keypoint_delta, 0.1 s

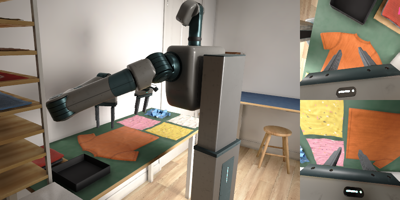R -57 458 1533, -17 98 14, -66 -1 -75, 69. L -239 453 1230, 0 100 0, -100 0 4, 69. Base. Camera 1396, 1 24 97, 100 -2 0

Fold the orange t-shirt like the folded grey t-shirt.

R527518475483496504495496512 L530517503509500514491500485
